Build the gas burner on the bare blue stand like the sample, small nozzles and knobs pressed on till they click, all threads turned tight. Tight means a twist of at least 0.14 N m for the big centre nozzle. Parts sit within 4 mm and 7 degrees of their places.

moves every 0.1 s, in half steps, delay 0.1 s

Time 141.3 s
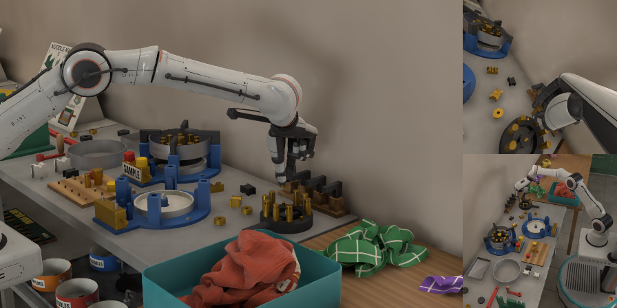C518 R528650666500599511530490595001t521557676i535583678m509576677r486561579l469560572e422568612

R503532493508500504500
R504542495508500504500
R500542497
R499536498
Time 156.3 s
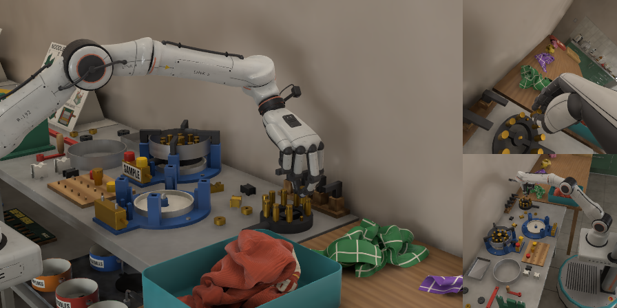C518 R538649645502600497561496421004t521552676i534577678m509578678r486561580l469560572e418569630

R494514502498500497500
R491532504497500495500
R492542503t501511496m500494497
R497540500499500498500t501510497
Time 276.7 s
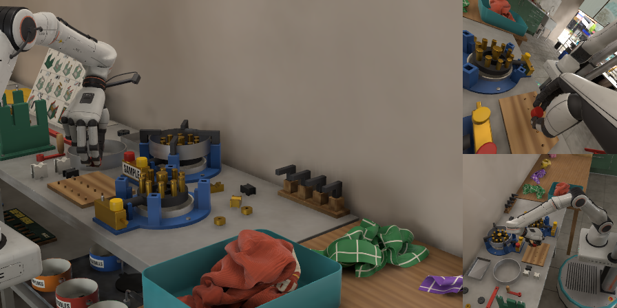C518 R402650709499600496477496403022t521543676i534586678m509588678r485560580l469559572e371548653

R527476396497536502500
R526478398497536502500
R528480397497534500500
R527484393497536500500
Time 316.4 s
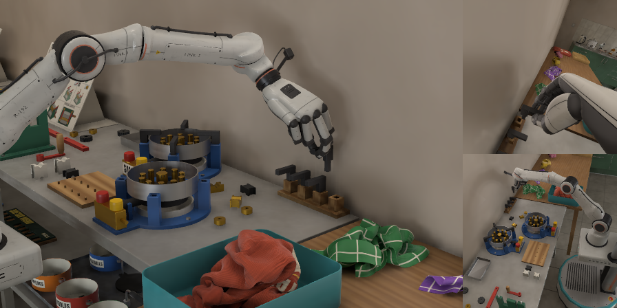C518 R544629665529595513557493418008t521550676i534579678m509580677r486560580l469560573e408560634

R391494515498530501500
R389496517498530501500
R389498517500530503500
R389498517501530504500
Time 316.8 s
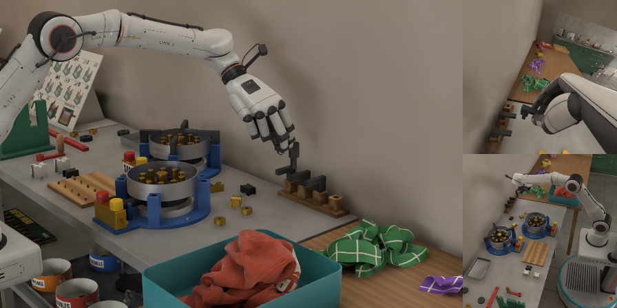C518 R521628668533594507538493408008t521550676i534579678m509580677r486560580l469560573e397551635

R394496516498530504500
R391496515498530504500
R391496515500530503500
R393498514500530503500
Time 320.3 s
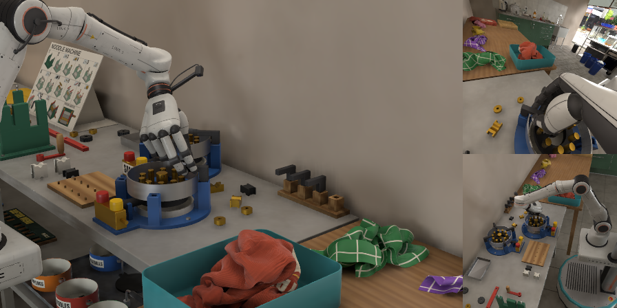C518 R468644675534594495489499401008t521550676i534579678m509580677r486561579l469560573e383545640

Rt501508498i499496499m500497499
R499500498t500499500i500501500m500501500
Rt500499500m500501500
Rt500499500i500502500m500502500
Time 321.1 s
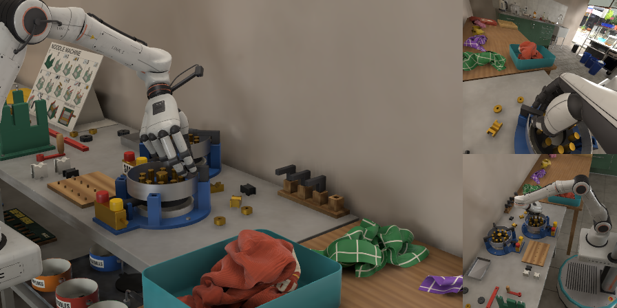C518 R468644675534594495489499401022t521543677i534587678m509587678r486560581l468559575e383545640

Rt500499500r500498506l502497508
R500494497t500501500l502497505
R500474497r500500503l501498504
R503454498500498500500t500499500i500501500m500501500r500500503l500500503
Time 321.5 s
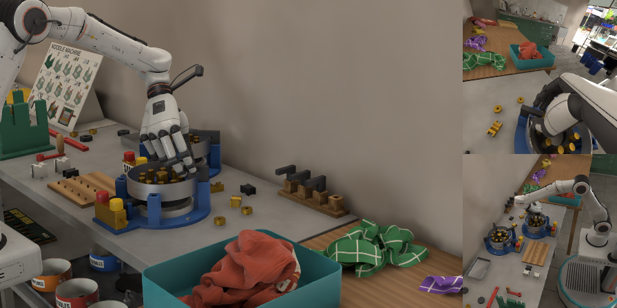C518 R469642675534594495489499401026t521543677i534590678m509590678r486558588l470556582e382545639

R527448496500492500500t500499500r500500503
R559456493498484501500r500500503l501500502
R585480492498476501500r500500503
R597500493497470500500
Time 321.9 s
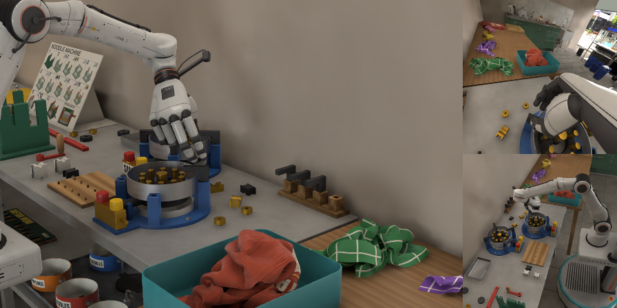C518 R480634674533594498500498400028t521542677i534591678m509591678r486558592l470556585e384545638

R600508493497468500500r500499502
R602508492499468498500
R602508492499468498500
R603506494499468498500
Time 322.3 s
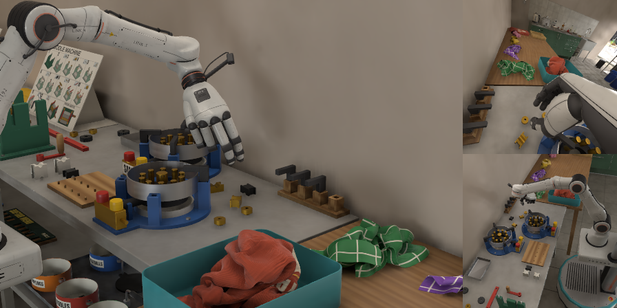C518 R502636674531595504523497403028t521542677i534591678m509591678r486557594l470556585e393550638

R603508494498468497500
R602508492498468497500
R602508492499468496500
R603506494499468496500
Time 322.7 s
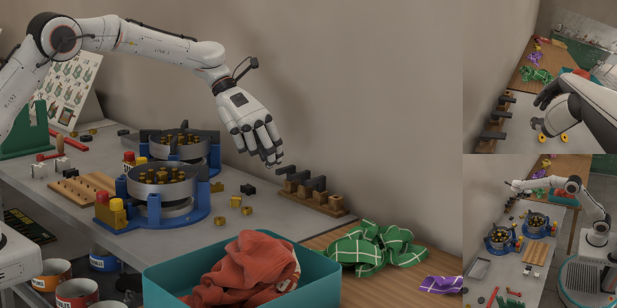C518 R524639673529595509545495411028t521542677i534591678m509591678r486557594l470556585e402556637

R600508493499470496500
R590510496499472496500
R559516497500480497500
R526520499
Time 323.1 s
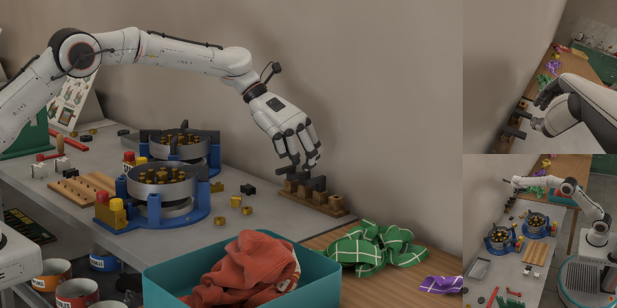C518 R543642672526595514562494422028t521542677i534591678m509591678r486557594l470556585e412565636

R507514500502498496500
R500508500
hold
hold
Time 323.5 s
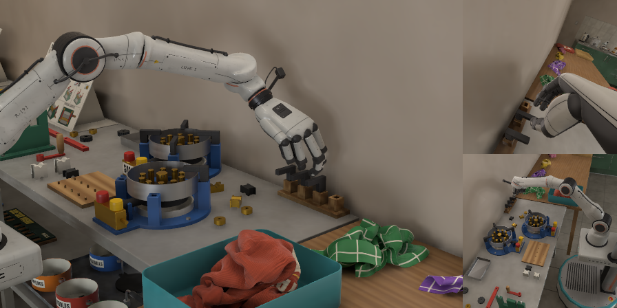C518 R544644672527595515563494422028t521542677i534591678m509591678r486557594l470556585e412565636

R498498501
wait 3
R497496500
R496496501
hold
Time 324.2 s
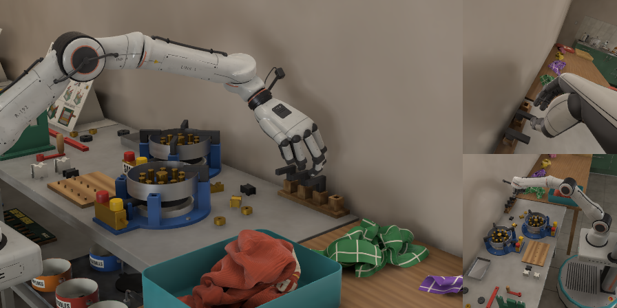C518 R544644672528595515562494422028t521542677i534591678m509591678r486557594l470556585e412565636

hold
hold
R509518506
R516538513
R511550509500502500500
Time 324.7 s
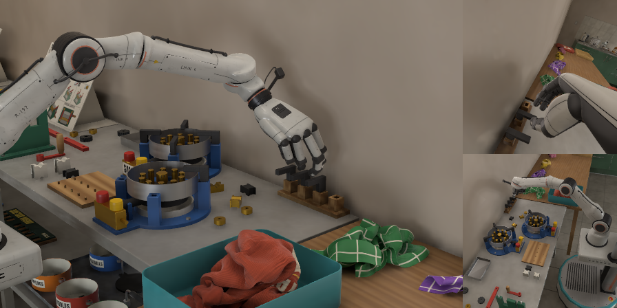C518 R544645673528595515562494422028t521542677i534591678m509591678r486557594l470556585e413566637

R502540503
R497520500
hold
hold
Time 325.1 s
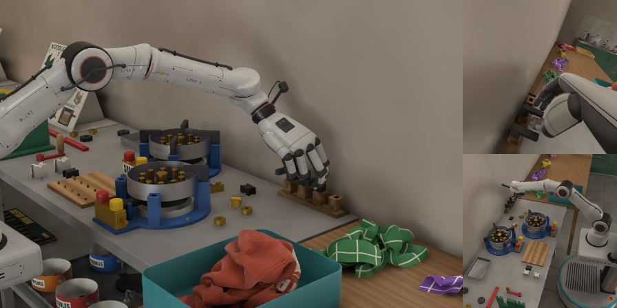C518 R546654674528595515562494422028t521542677i534591678m509591678r486557594l470556585e416571639

R499498498t500503500i500496500m500497500
Rt500505500i500494500m500495500
Rt500505500i500493500m500495500
Rt500505500i500493500m500495500
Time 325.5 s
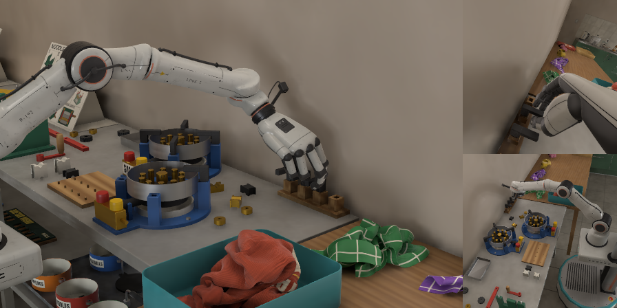C518 R546654674528595515562494422018t521546677i534585679m509587678r486557594l470556585e416571639

Rt500505500i500493500m500495500
Rt500505500i500493499m500495500
Rt500500499i499498499m500495500
Rt500502499i499497499m500499500
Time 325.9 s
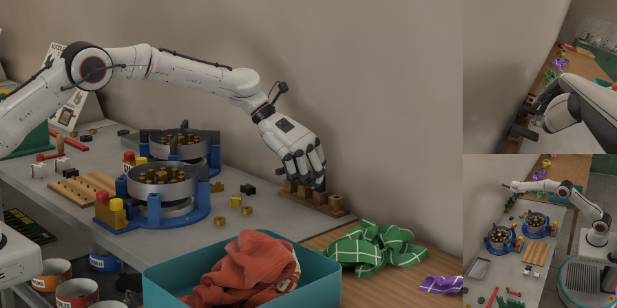C518 R546654674528595515562494422011t521548677i534580679m509581678r486557594l470556585e416571639

Rt501514496i498492497m499496497r500501498l500500498
Rt502525492i498487495m499492495r500500496l500500496
Rt503532488i497483493m499487493r500500496l501500496
Ri496483494r500500496l501501496
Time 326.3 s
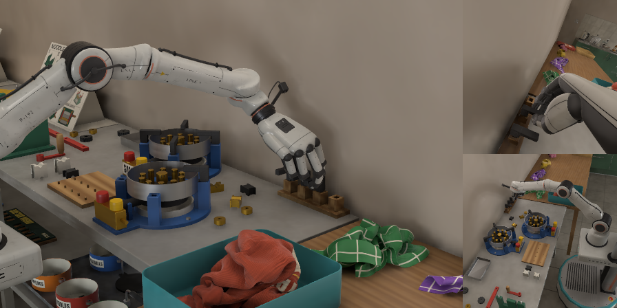C518 R546654674528595515562494422008t521551676i535579678m509581677r486557590l470556581e416571639

R497498500r499500496l501501496
Rr499500496
Rr500501496l500501497
R497494500r500501496l500501497
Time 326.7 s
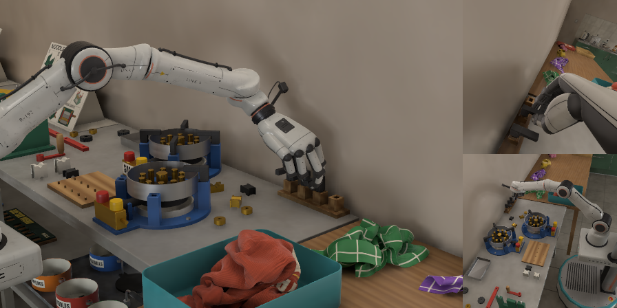C518 R546654674528595515562494422008t521551676i534579679m509581677r486557585l470557577e416571639

R497472500
R499446498r500501497l500501497
R499418498
R494412499500498500500t504530489r499502498l500501498
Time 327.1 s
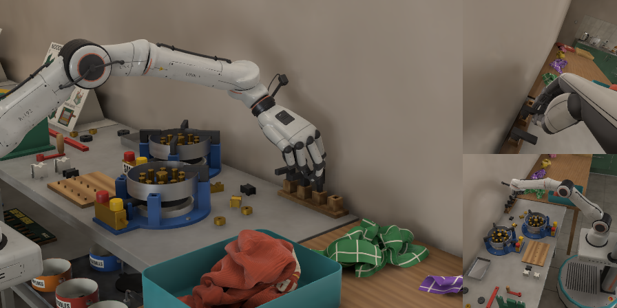C518 R546645674528595515562494422008t520551676i534579679m509581677r486558581l469559573e414569638

R480414502500494500500
R461420508500492500500
R435444512500486500500r500502499
R412470518500480500500
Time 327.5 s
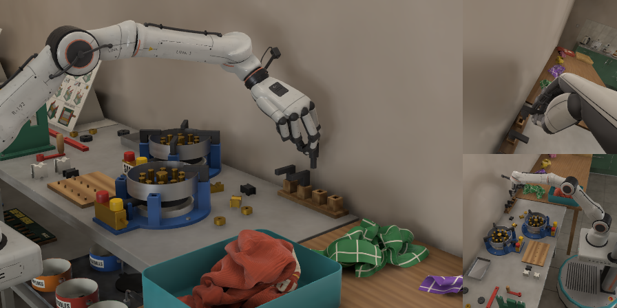C518 R538629676527595516567494426008t520551676i534579679m509581677r486560580l469559573e406558635

R400484521500476500500
R397484521500474500500
R397484521500474500500
R397484521500476503500
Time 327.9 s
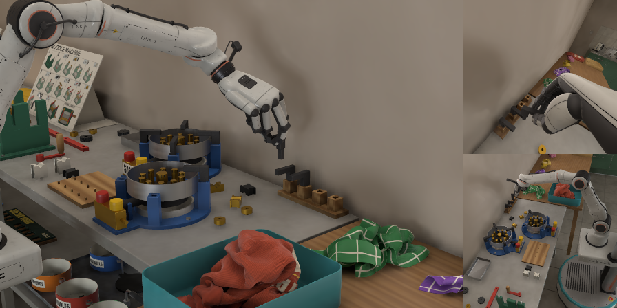C518 R516626681525595521579492440008t520551676i534579679m509581677r486561580l469559572e388542628

R398484523500476503500
R398484523501476502500
R397486521501474502500
R399488520500474503500
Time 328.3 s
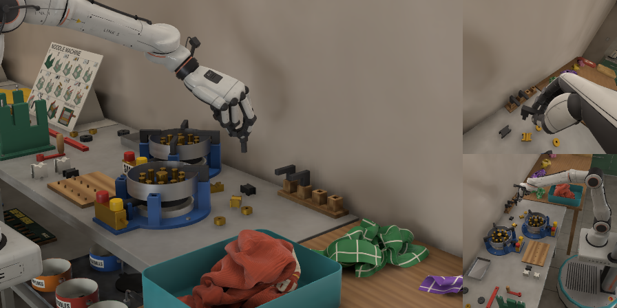C518 R494623686521595525589492455008t520551676i534579679m509581677r486561580l469559572e371534619

R398492523500474503500
R397496524500474503500
R397500521501476502500
R398502523502476503500
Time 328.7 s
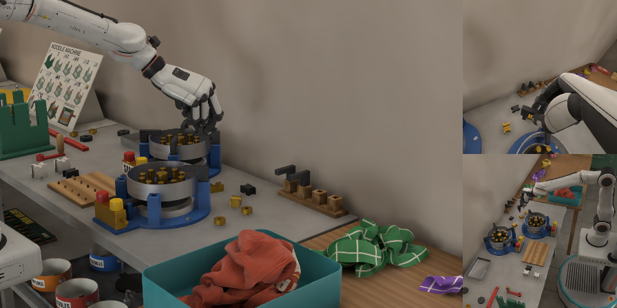C518 R472623691516595528596492472008t520551676i534579679m509581677r486561580l469559572e358531610

R403510522501474504500
R413522519500476503500
R439530514501484502500
R471528508
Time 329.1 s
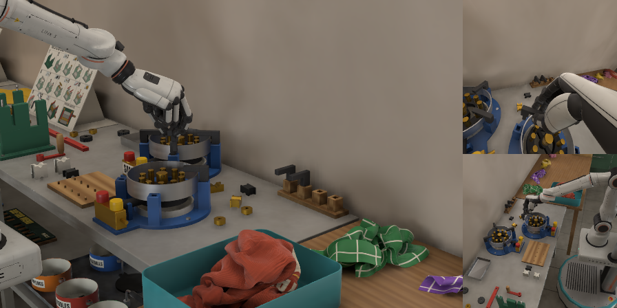C518 R453627695511595530599492487008t520551676i534579679m509581677r486561580l469559572e350530603

R492520503
R500510500500498503500
R502500499
hold
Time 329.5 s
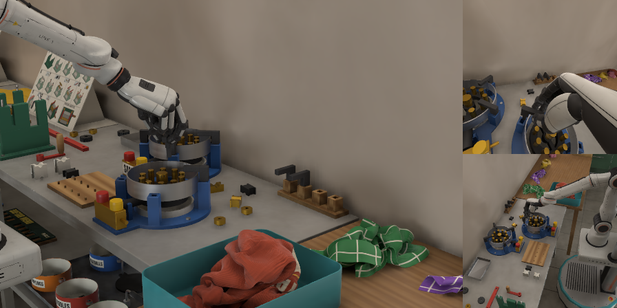C518 R452630695510595530599493489008t520551676i534579679m509581677r486561580l469559572e351530603

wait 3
R500498497
hold
hold
Rt505529489i497483493m499487494
hold
